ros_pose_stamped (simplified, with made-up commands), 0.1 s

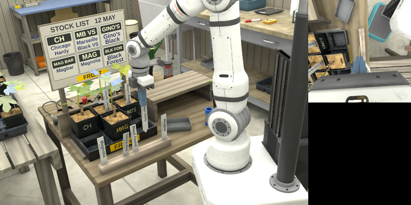R 329 -230 228, 1 -2 -100, -47 88 -2, 0. Base. Camera 353 945 822, -5 -89 -45, -99 9 -7
pose: {position: {x: 0.3294, y: -0.2300, z: 0.2279}, orientation: {x: -0.240, y: 0.971, z: -0.013, w: 0.001}}
gripper: {position: 0.0000}
base: {forward: 0.0000, left: 0.0000, turn_left: 0.000}

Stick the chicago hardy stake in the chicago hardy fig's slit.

pose: {position: {x: 0.3768, y: -0.2360, z: 0.2643}, orientation: {x: -0.240, y: 0.971, z: -0.007, w: 0.000}}
base: {forward: -0.0001, left: 0.0000, turn_left: 0.000}
